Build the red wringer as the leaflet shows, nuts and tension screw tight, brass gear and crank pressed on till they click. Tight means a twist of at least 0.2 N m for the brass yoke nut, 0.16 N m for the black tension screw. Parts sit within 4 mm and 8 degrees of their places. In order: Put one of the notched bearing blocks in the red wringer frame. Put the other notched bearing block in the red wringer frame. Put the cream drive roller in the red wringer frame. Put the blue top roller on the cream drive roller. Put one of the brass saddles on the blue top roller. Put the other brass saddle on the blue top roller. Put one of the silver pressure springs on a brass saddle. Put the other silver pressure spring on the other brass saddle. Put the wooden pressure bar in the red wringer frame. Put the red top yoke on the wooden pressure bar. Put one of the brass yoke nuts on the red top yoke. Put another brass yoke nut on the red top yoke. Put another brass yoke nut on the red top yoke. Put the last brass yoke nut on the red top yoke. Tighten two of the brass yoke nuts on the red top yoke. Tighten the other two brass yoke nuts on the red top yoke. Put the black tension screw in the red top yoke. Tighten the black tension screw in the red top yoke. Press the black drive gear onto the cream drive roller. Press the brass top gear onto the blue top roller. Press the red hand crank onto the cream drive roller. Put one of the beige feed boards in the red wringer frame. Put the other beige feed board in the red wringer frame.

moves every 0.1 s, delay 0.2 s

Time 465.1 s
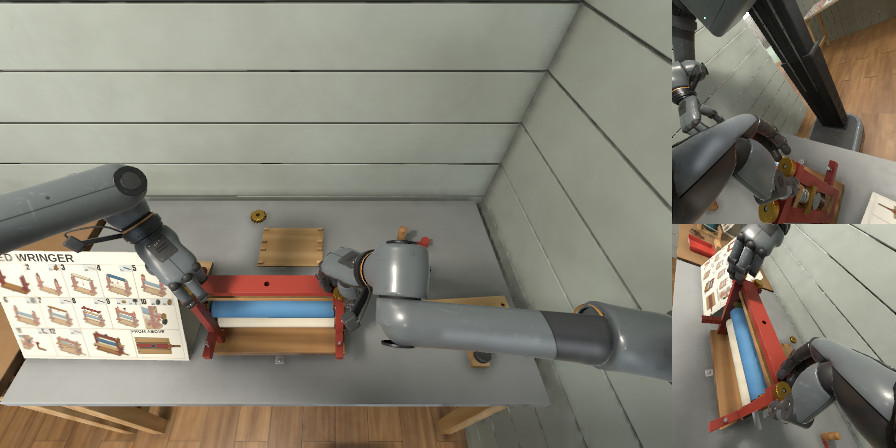C551 R502640323500600499433501574031t517522624i526570625m506570625r487540567e605588278 L428641323500600499420500560031t517477624i526430625m506430625r487460567e379557268 E500550

Rt500505500i499493500m500494500 Lt500496500i500505500m500506500
Rt500505499i499493499m500500499 Lt500496500i500505500m500506500
Rt501508498i500495498m500495498 Lt500501500i500505500m500501499
Rt502521493i499490496m500489495r500500497 Lt500494499i500503499m500505498
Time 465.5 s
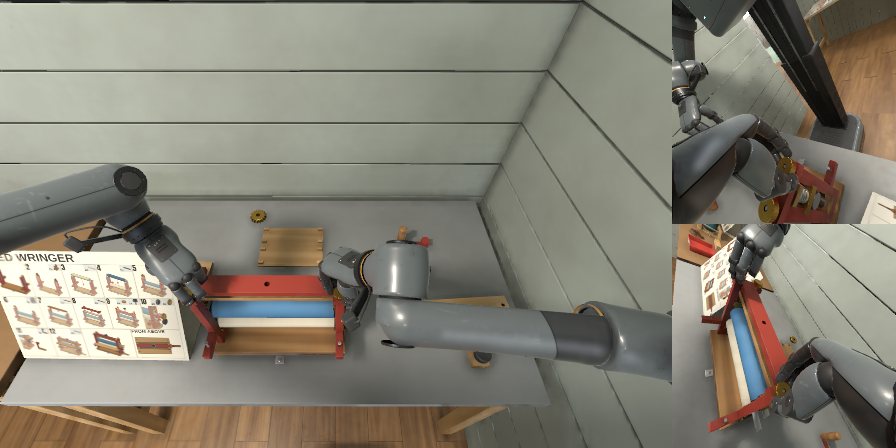C551 R502640323500600499433500574019t517528624i525561626m506565626r487540567e605588278 L428641323500600499420500560020t517473624i525437625m506437626r487460567e379557268 E500550

Rt503526490i499487495m500485494 L500500500t502480494i499508497m500511495r500500498
Rt503527490i499486495m500485494r500500497 Lt503468488i499514495m500516493r500500497
Rt503524491m500486494r500500497 Lt502474491i499511496m500513494
Rr500500497 Li499512496m500514494r500500497
Ri499487495r500500497 Lr500500497
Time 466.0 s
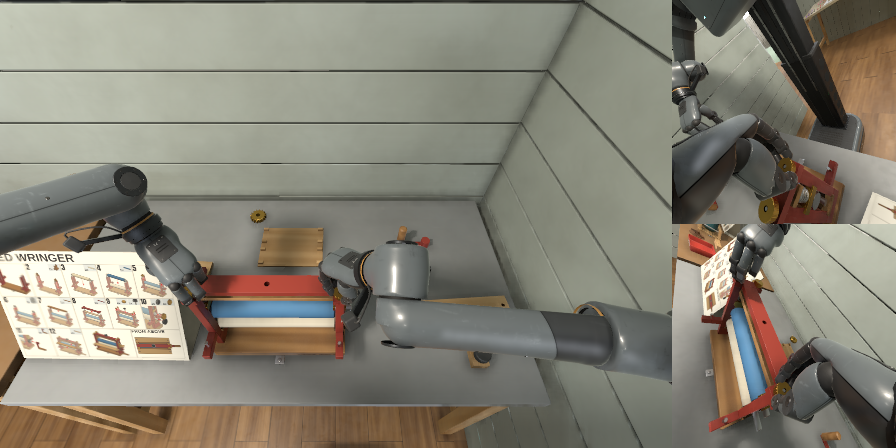C551 R502640323500600499433501574016t517531623i525561625m506565625r487540564e605588278 L428641323500600499420500560016t517471623i525438624m506438625r487460565e379557268 E500550

R501500500500501500500 L501499500501501500500
R501500500500506500500r500500497 L500499500500506500500r500500497e501498503
R500500500500511500500 L500499500500511500500
R501500501500513500500r500501497 L500499500500513500500t502473490m500515494r500500497
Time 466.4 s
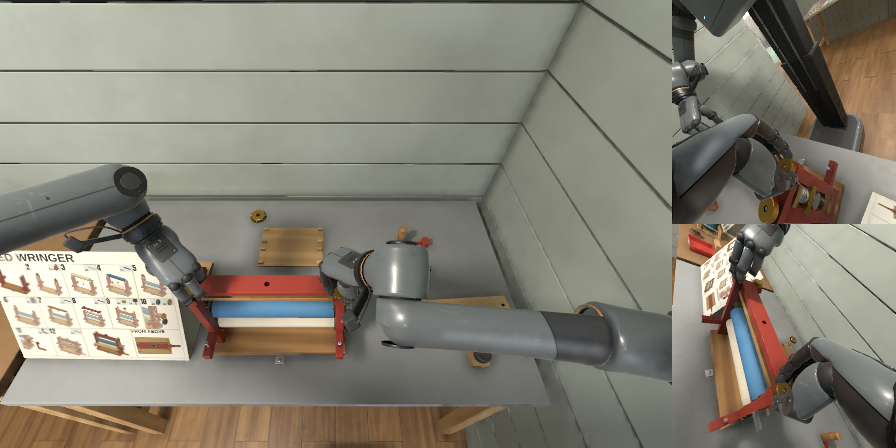C551 R502640323500600499434500575016t517530623i525561625m506564625r487540560e605589277 L428641323500600500421500562016t517471623i525439624m506438625r487460561e380557268 E500550

R501500501500513500500t505528489i499486495m500485493 L500499500500513500500t502470488i499514495m500516493r500499497
R501500501501509500500t506531487i499485494m500483492 L500499500500508500500t502467486i499516494m500517492
Rt508534485i499483493m500481491r500501499 Lt502466485i499517493m500518491
Lt501466485r500499499
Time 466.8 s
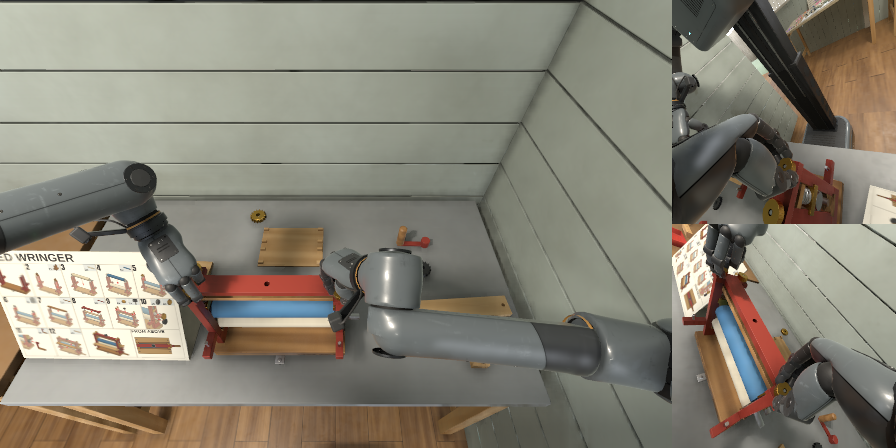C551 R502640323499600499449500586015t513530623i525560624m506564625r487541557e602594276 L428641323500600500433500575016t519471623i525438625m506439625r487459558e381558271 E500550

R502500501500500499500t510534485r500501499
hold
hold
R503500502500506500500 L501499501500507500500
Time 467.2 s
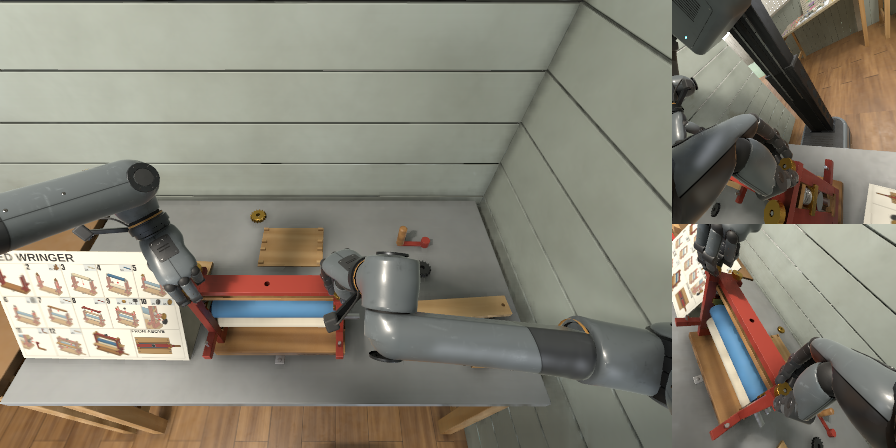C551 R502640323500600500449500586015t513531623i525560624m506564625r486542556e602594276 L428641323500600500434500575015t519470623i525438624m506439625r487458557e381558271 E500550

R503500502500512500500 L502498501500513500500
R504500502500515500500 L503498502500514501500
R505500503500515499500e492508499 L504498502500514501500
R506500503500515499500e491507501 L504498501500514500500t499467485r500499500
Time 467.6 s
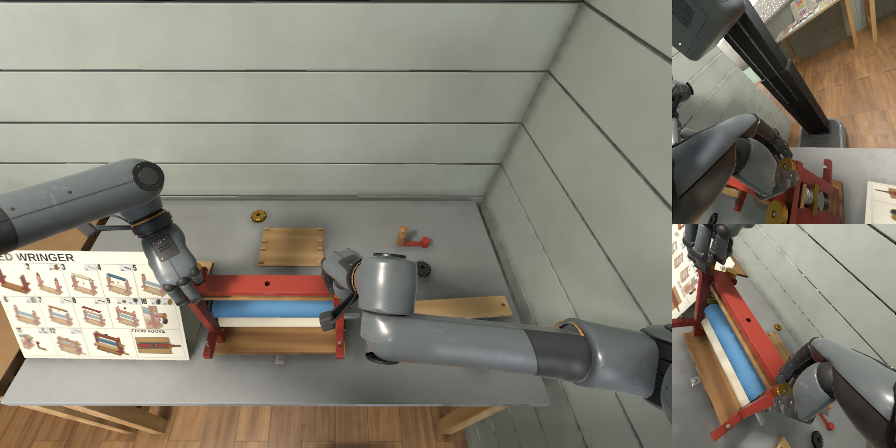C550 R502640323500600499459500591015t513530623i525559624m506565625r486543556e600597275 L428641323500600500443501582015t519470623i525438624m506439625r487458557e383560274 E500550

R507500503501514499500 L504498501500513500500
R508500502501509499500 L504498501500509501500
hold
Ri499488495m500479490 L504498501t497467485i499519493
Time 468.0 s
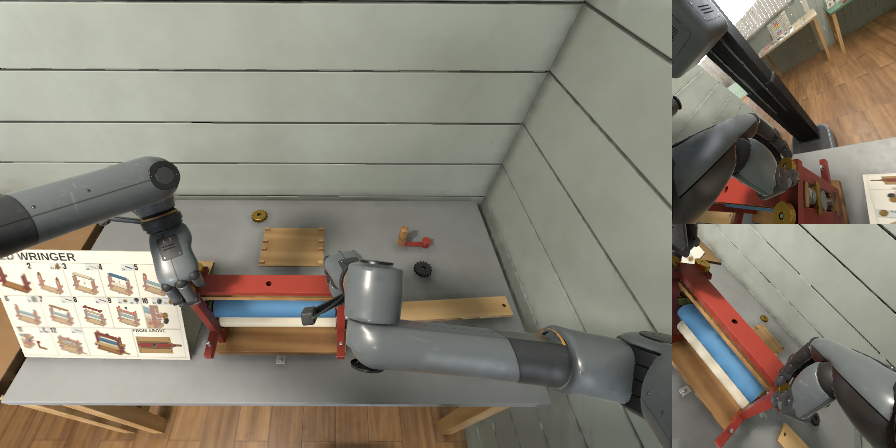C551 R502640323500600500476500597011t519533623i524556623m506565625r486543556e597600275 L429641324501600499458501591015t521470623i525437625m506439625r486457557e385561276 E500550

hold
L504498501501502500500
L505498501501508500500
Rt503530486 L506498501500514500500t496467485
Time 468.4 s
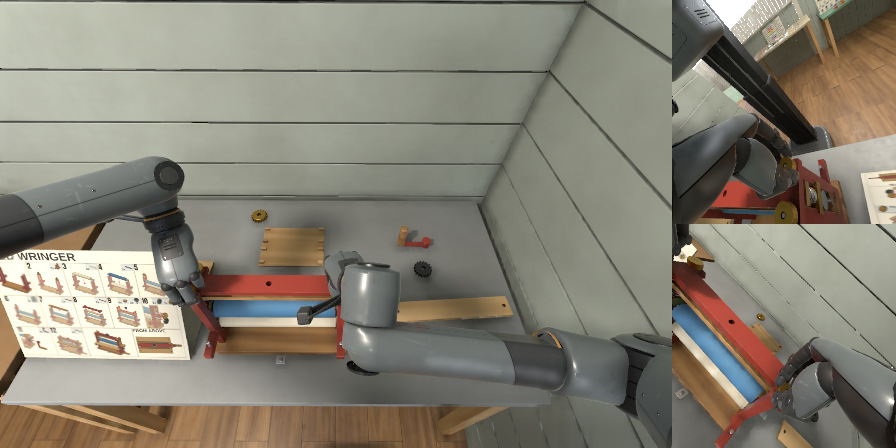C551 R502640323500600500478500597011t519533623i524557623m506565625r486543556e596600275 L429641324500600499460501592015t521470623i525437625m506439625r486457557e386561277 E500550

L506498501500516501500
L505498500500517501500
R508500503 L504498499500517500500t503469486i498522491m500515492e503498505
L504498499500515500500e503497505
